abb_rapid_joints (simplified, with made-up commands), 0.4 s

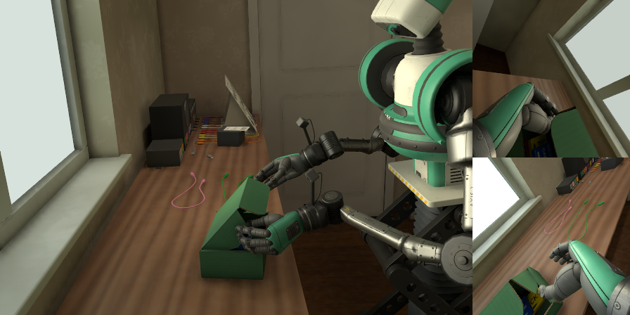R joints -14 36 -25 141 -27 -71 141, 416 -171 900, 75 45 -49, 39 -89 -21, 61, tips 15 8 124, 21 85 125, 4 85 125, -13 85 122, -27 87 110. L joints 8 30 -49 117 -52 -70 173, 486 101 887, 90 -41 -16, -37 -91 20, 0, tips 15 -35 124, 21 -48 125, 4 -51 125, -13 -52 122, -27 -49 110. Torso joints 268. Base. Camera 495 1090 1371, 0 -96 -30, -100 2 -5
T_ROB_R: MoveAbsJ [-14.0,36.4,-25.4,141.0,-27.4,-70.9,140.9], v10, fine, tool0;
T_ROB_R: g_MoveTo 61.4;
T_ROB_R: Set_thumb [14.9,8.5,124.3];
T_ROB_R: Set_index [20.8,84.9,125.5];
T_ROB_R: Set_middle [4.2,84.8,125.3];
T_ROB_R: Set_ring [-12.8,85.2,121.7];
T_ROB_R: Set_little [-27.2,87.2,109.6];
T_ROB_L: MoveAbsJ [8.3,29.5,-49.3,117.1,-51.7,-69.9,172.8], v10, fine, tool0;
T_ROB_L: g_MoveTo 0.0;
T_ROB_L: Set_thumb [14.9,-34.8,124.4];
T_ROB_L: Set_index [21.2,-48.4,124.8];
T_ROB_L: Set_middle [4.4,-50.8,125.3];
T_ROB_L: Set_ring [-13.0,-52.2,121.7];
T_ROB_L: Set_little [-27.2,-48.5,109.6];
Set_torso [267.5];
Set_base [0.0,0.0,0.0];

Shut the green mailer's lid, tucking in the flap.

T_ROB_R: MoveAbsJ [5.4,45.3,-23.8,140.9,6.1,-81.2,111.4], v200, fine, tool0;
T_ROB_R: g_MoveTo 61.3;
T_ROB_R: Set_thumb [15.1,9.1,124.1];
T_ROB_R: Set_index [20.8,85.3,125.4];
T_ROB_R: Set_middle [4.3,85.0,125.3];
T_ROB_R: Set_ring [-12.8,85.4,121.7];
T_ROB_R: Set_little [-27.1,87.2,109.6];
T_ROB_L: MoveAbsJ [8.2,29.5,-49.3,116.9,-51.7,-69.7,173.1], v10, fine, tool0;
T_ROB_L: Set_thumb [17.6,-49.4,119.6];
T_ROB_L: Set_index [20.8,-45.3,123.7];
T_ROB_L: Set_middle [4.0,-46.6,123.5];
T_ROB_L: Set_ring [-12.6,-50.0,120.8];
T_ROB_L: Set_little [-27.1,-48.5,109.6];
Set_base [0.0,-0.2,0.0];
